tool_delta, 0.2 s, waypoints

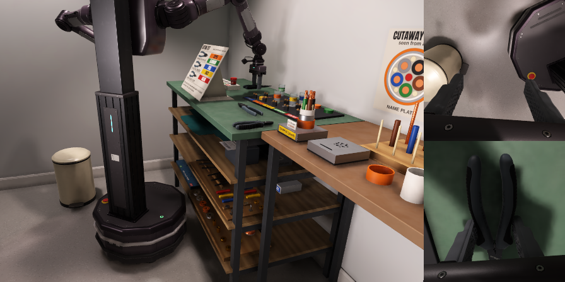R 266 295 1712, 0 100 0, -40 0 92, 43. L -560 376 1772, 0 100 0, 60 0 -80, 75. Base. Camera 1187, 1 35 94, 100 -2 0

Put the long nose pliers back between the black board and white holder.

R500500512500500500490 L500500500 B500500500
